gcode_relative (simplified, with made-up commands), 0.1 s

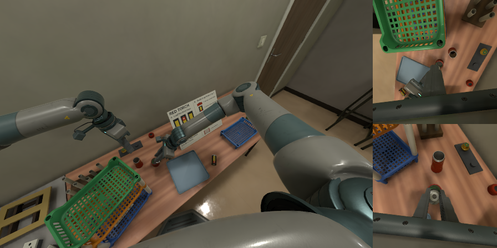R 508 67 75, 8 57 -82, 99 -15 -1, 24. L 474 158 270, -9 -14 -99, 71 69 -16, 0. Base. Camera 132 -19 776, 64 -17 -75, -25 -97 0

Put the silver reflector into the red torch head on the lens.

T1 G91 G1 X0.0 Y4.6 Z-2.5 A-0.3 B-0.3 C0.1 S0.2
